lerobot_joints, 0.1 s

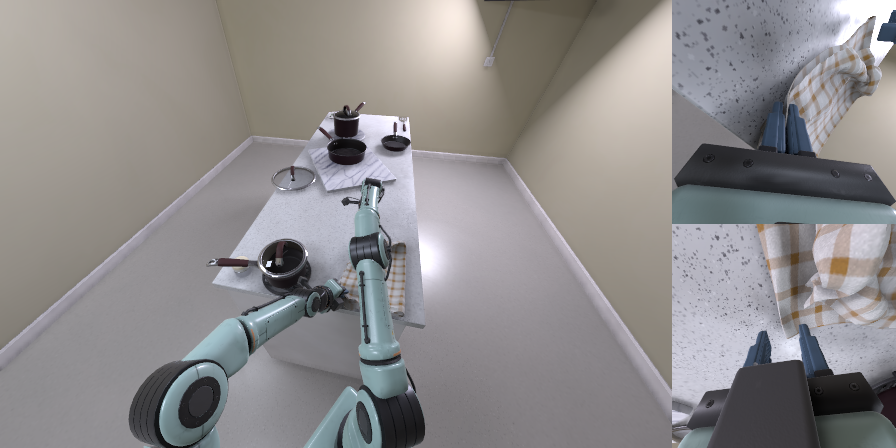R joints 31 46 -44 40 28 82 90, 367 -624 945, 6 4 -100, -50 86 0, 39. L joints -40 58 19 93 -17 10 -126, 254 -369 921, 0 -70 -71, -14 -71 69, 7. Torso joints 332. Camera 10 -61 1623, 48 -54 -69, -75 -67 0
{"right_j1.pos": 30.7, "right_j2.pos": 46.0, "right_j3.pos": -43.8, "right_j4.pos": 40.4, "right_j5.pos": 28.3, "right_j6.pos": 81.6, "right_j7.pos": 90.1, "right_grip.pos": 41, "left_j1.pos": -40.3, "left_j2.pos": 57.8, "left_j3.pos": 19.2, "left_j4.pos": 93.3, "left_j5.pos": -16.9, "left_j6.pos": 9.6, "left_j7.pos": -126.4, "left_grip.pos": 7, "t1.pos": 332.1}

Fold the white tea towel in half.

{"right_j1.pos": 29.2, "right_j2.pos": 45.8, "right_j3.pos": -44.1, "right_j4.pos": 44.6, "right_j5.pos": 27.9, "right_j6.pos": 78.1, "right_j7.pos": 89.6, "right_grip.pos": 37, "left_j1.pos": -40.5, "left_j2.pos": 58.0, "left_j3.pos": 19.0, "left_j4.pos": 93.2, "left_j5.pos": -17.0, "left_j6.pos": 9.6, "left_j7.pos": -126.4, "left_grip.pos": 6, "t1.pos": 331.9}
